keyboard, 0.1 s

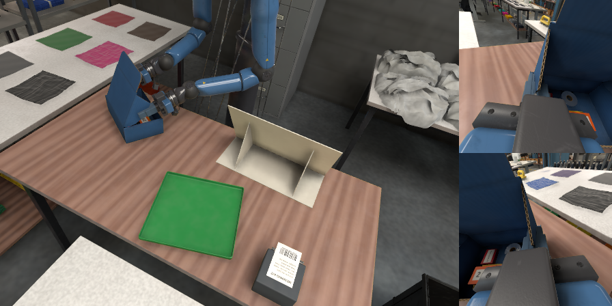R -391 736 1110, -79 28 -54, -57 -2 82, 6. L -265 737 915, -82 28 -49, -51 2 86, 6. Base. Camera 863, 9 70 70, 99 -12 0

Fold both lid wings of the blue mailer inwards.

R> d1 f2 w1 k1 j1 x6 L> d1 f3 k1 j1 x6
